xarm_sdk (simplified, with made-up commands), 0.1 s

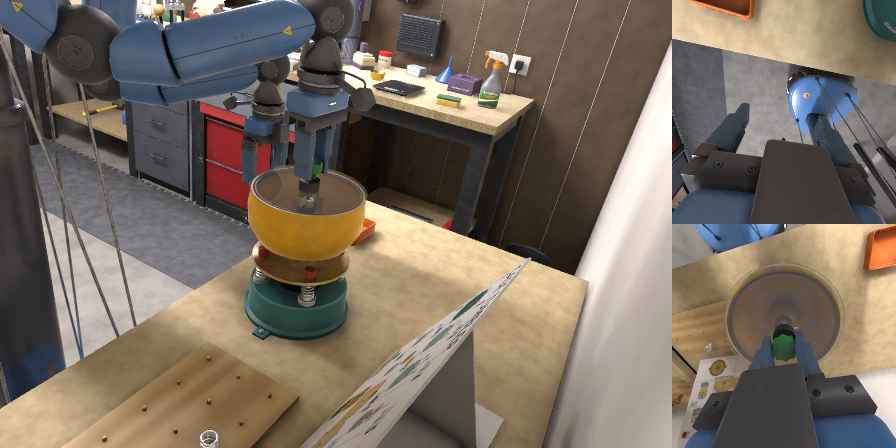R 518 175 273, 0 0 -100, 7 100 0, 32. L 291 357 142, 0 0 -100, 0 -100 0, 94. Camera 904 -464 572, -40 79 -47, 85 51 12
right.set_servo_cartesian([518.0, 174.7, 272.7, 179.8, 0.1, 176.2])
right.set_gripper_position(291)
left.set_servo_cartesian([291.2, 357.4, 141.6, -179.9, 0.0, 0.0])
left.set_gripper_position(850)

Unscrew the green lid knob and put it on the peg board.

right.set_servo_cartesian([518.2, 174.8, 275.4, 179.8, 0.1, 181.7])
right.set_gripper_position(3)
